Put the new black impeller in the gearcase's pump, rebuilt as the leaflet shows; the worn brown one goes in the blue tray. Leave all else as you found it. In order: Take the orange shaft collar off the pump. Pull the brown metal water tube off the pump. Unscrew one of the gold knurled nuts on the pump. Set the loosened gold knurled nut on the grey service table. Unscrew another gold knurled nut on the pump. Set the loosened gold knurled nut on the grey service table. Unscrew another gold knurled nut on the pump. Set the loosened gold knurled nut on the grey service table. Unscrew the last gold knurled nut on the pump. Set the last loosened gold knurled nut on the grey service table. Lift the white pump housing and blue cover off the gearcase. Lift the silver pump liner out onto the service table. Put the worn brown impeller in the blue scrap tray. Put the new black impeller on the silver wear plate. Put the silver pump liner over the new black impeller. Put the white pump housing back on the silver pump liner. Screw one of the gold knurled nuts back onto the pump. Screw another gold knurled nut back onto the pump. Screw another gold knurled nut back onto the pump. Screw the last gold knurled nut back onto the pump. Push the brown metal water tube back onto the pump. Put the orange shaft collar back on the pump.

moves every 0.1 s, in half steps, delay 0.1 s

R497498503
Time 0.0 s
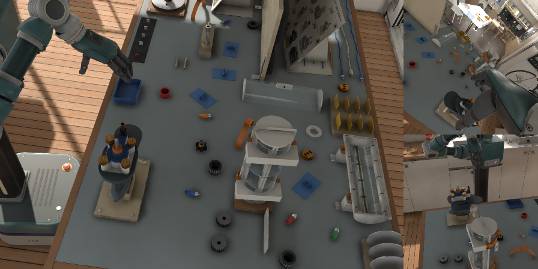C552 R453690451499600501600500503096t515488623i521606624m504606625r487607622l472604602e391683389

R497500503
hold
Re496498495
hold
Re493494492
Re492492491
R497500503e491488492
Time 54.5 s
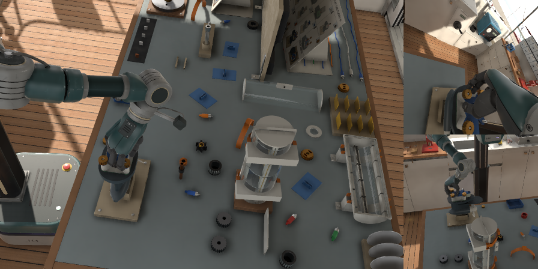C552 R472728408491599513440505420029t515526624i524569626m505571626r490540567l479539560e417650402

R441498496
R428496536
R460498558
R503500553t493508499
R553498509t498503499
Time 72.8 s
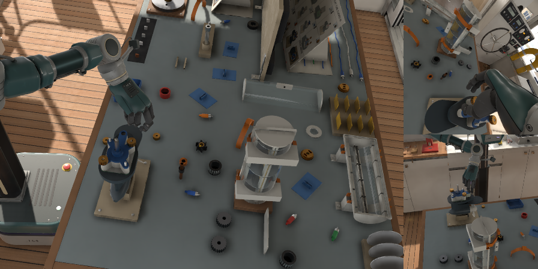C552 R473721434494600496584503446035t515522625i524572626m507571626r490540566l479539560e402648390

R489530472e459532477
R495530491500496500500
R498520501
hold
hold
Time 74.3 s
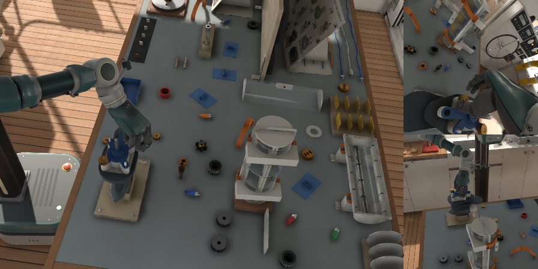C552 R471727422489599489590505456030t523523625i524568626m507567625r490540566l478539560e392654385

R527502580t497502499
R547502560
R543496507t501501500i500495499
R508496451i500499499e470498484
R470498428
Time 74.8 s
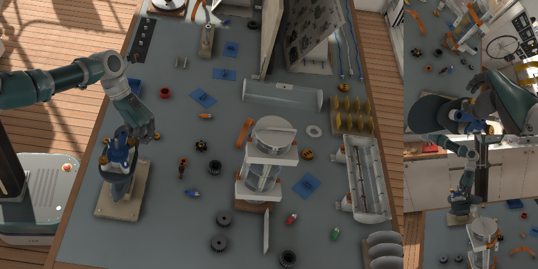C552 R476728430488599488590506456027t514526624i524568625m507568625r490540566l478539560e402652390

R445500452
R445504492t491506500i500500501
R486502551t496504499
R527500583t499501500
R547500557i500497499
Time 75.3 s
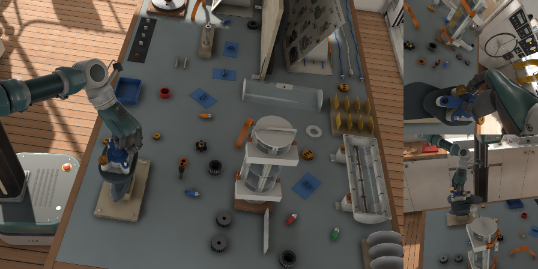C552 R468727423489599489590505456028t516526625i524570626m507568625r490541567l478539560e393653385

R544496504i500496499
R508498451
R470500428
R445500452
R445504492t488505499
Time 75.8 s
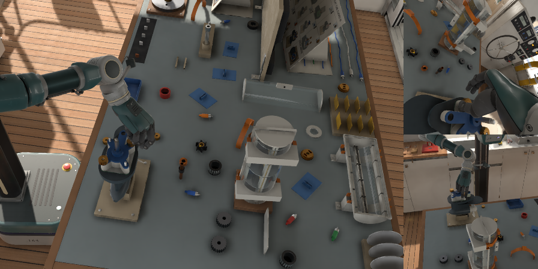C552 R474727424489599490590506457031t527521625i524567625m507568625r490540566l478539560e395653386

R486500551t495504499e526488512
R528500584t498501499
R546500558
R542496506t501500500m500497499
R509496450
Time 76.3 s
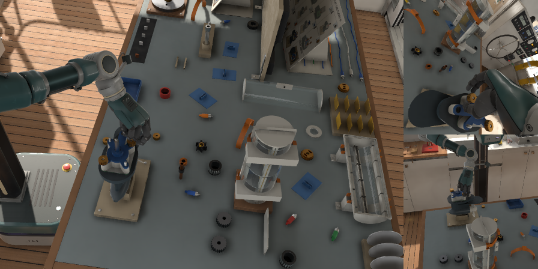C552 R473728430488599489590506456027t514527624i524568625m507569626r490541566l478539560e401652389

R470500428
R445502452
R445504492
R486500551t496503499
R528498584e580478537
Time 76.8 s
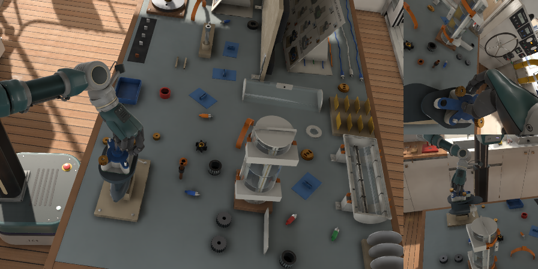C552 R467727420489599489590505456027t516526625i524567625m506567625r490541566l478539560e390654384

R547500560
R543498507
R508498451
R471498427
R445500452t496501500
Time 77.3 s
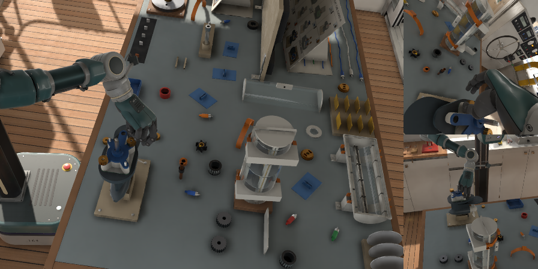C552 R476727427488599489590506457027t519525624i524567625m506568625r490540566l478539560e399652388

R445502492t493507500
R486500551t497504500
R528500584
R547500560t498500500e567484534
R543496507
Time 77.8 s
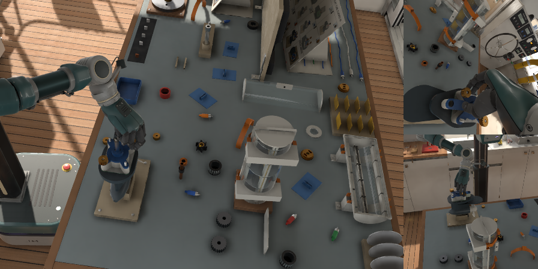C552 R470728427489599489590505456029t515527625i524571626m506570626r490541567l478539560e397653387

R509494450
R471498427
R447502454
R447504493t489507499
R485500553t497504499
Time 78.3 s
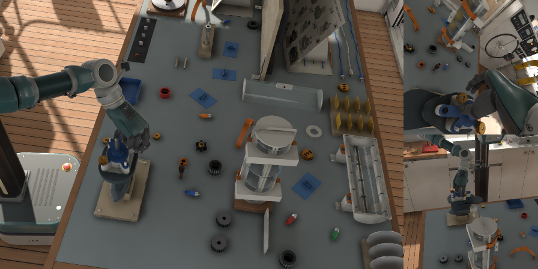C552 R470727421489599489590505456030t517523625i524567625m506567625r490540566l478539560e392654385

R527500583
R547500560
R543496507e526490515
R509496450t500499500
R471498427
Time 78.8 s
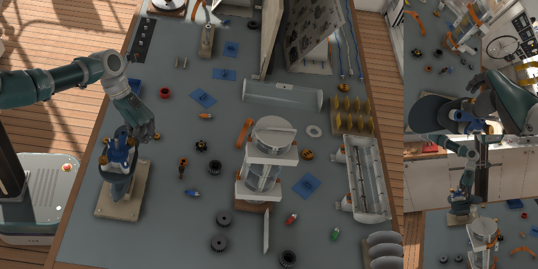C552 R476727430488599489590506456026t515527624i524567625m506568625r490540566l478539560e402651390

R445502452
R445504492
R486500551t496504499
R528498584
R547500560t500501500
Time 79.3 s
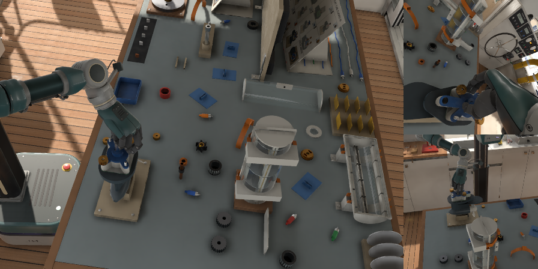C552 R468727423489599489590505456028t515525624i524570626m506567625r490541567l478539560e393653385

R542498506e526490515
R508498448
R471498427
R445500452
R445504492
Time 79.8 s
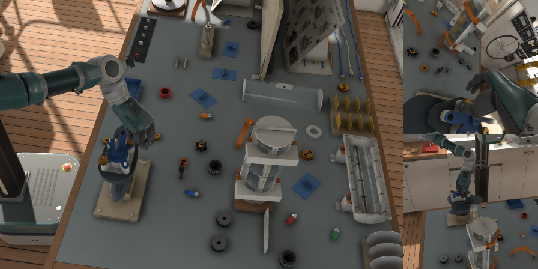C552 R474727424489599490590506457032t526520625i524567625m506567625r490540566l478539560e395652387

R486502551t496504499
R528498584t499501500
R547498560
R543496507
R509498450
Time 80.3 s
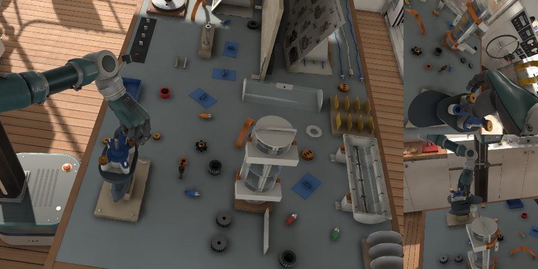C552 R473727430488599489590506456027t515526624i524568625m506569626r490541566l478539560e401652389

R470498426
R445500452
R445504492e463506485
R486502554t496504499e530488514
R528498584e576480535
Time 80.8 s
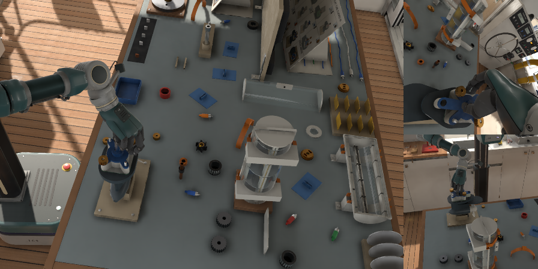C552 R467727420489599489590505456027t516525625i524567625m506567625r490541566l478539560e390654384

R546498558t500501500e566486533
R543496507t501500500
R509498450
R474500424
R470500444
